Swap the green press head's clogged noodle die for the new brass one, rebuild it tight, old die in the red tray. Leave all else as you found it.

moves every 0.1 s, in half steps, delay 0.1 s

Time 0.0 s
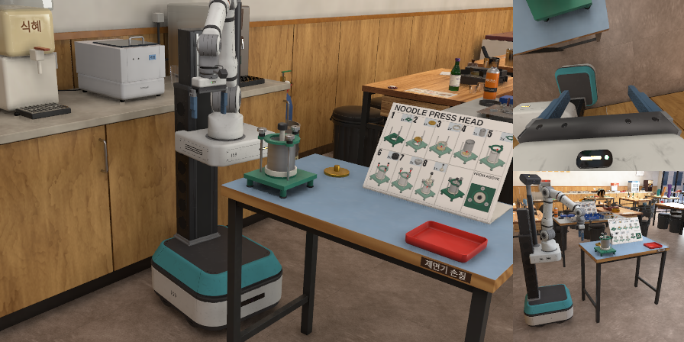C519 R462613735500600500424500435110e469518821

hold
B500500498
B500500492
B501500483
B501500472
B501500461
R498500500 B502500450
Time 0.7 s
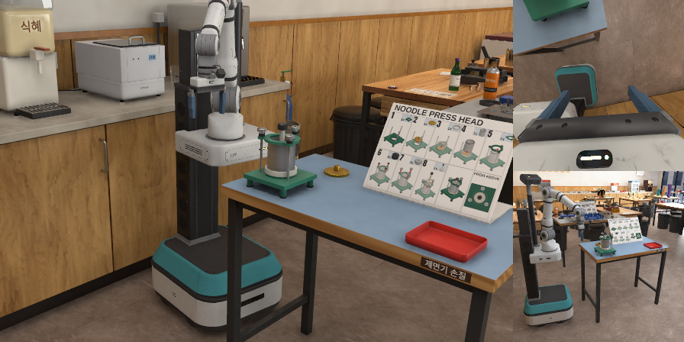C519 R459613735500600500422500437110e468518820

R498500500 B502499439
B502500429
R499498502 B502500419
B503499411
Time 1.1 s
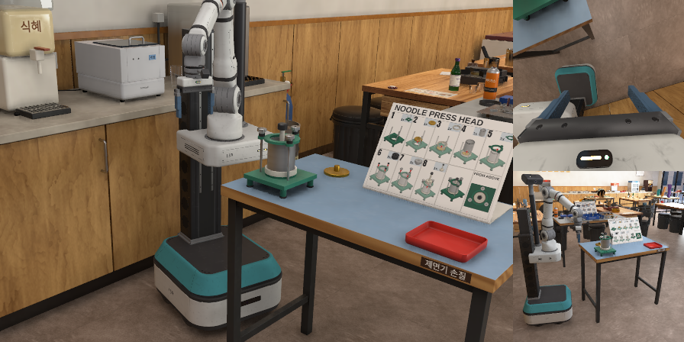C519 R447613735500600500416500446110e466518819

R497502499 B503500402
B504499394
R497500499500502500500 B505498388
R498502496 B503499383
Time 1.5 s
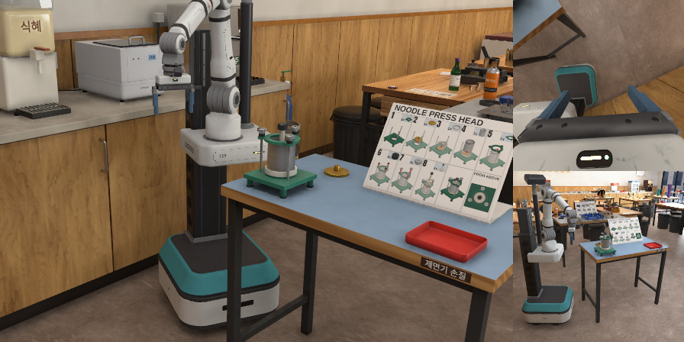C519 R428613739500600499407499462110e462518817

B503498379
B504495378
B503497377
B502497378
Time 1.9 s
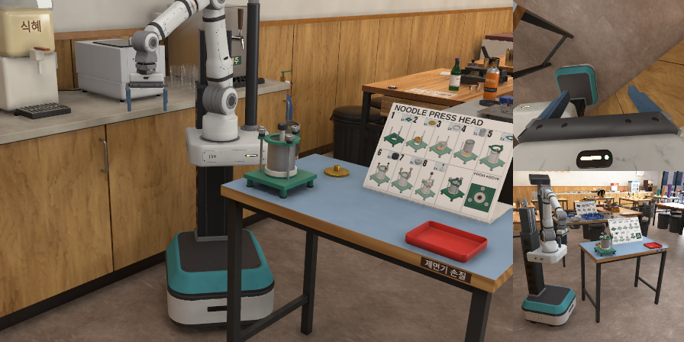C519 R404613747500600500401500486110e456518816

B505493385
B503497392
B501498392
B504492401
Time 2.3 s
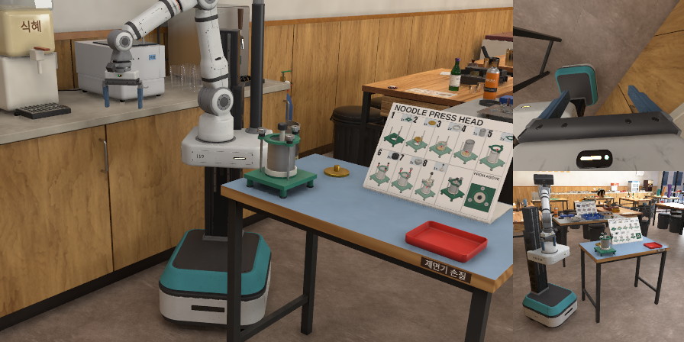C519 R382613766500600500401500514110e450518818

B501495404
B500496405
B502491416
B500493424
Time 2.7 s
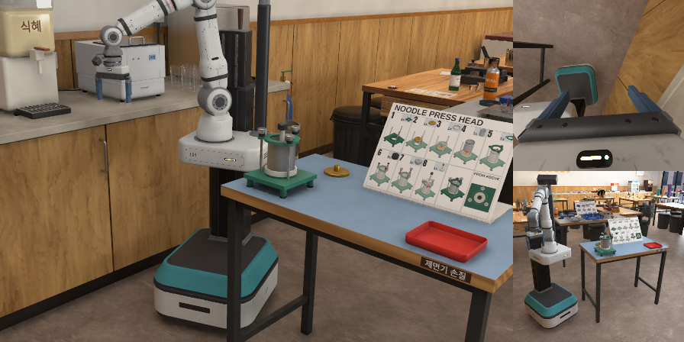C519 R368612785499600500407499536110e445518819

R508496501 B499494430
B501491440
B500492448
R506498499 B498493456
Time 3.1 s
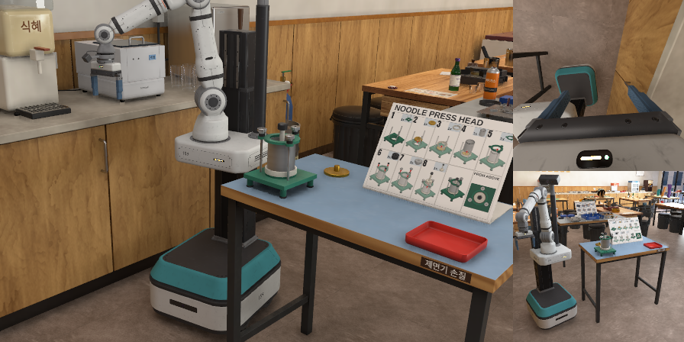C519 R357614800500600500414500552110e441518821

B498492465
R496504497500498500500 B497492472
hold
B500491488
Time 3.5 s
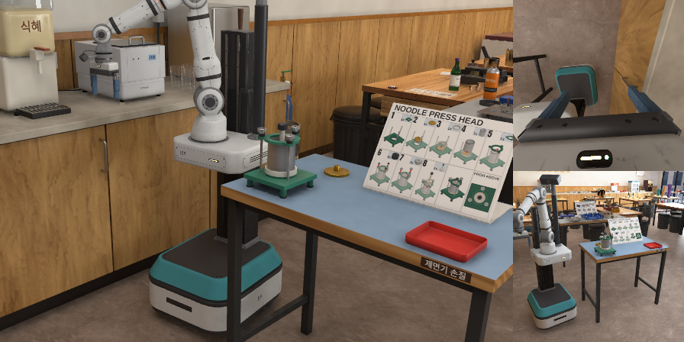C519 R356613807500600500417500556110e440518822

B505491492
R498500498 B510491496
B515492501
B521492506
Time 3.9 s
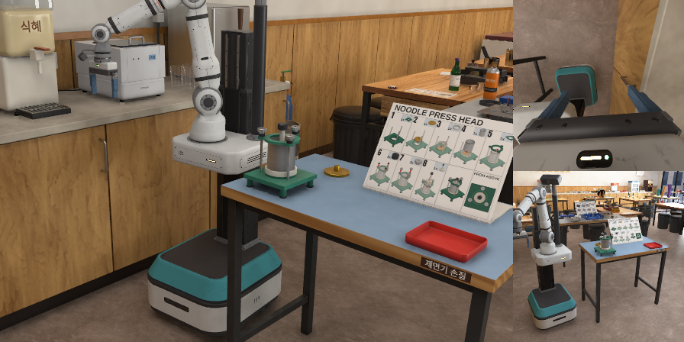C519 R353613808499600500419499559110e438518821

B527492510
B532493514
B536494516
B540495517
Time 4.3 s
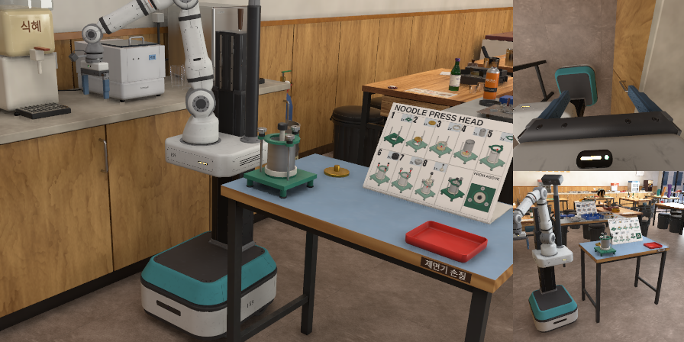C519 R346613801499600500420499560110e431518813

B543495517
B547496517
B551496517
B554497517
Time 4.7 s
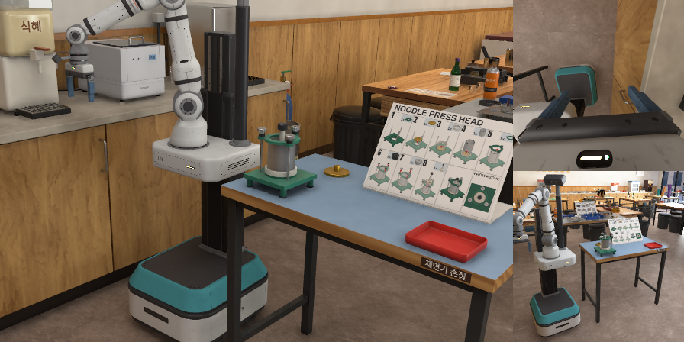C519 R335613787499600500420499560110e420518799

B556498517
B558499517
B559499517
B560500517
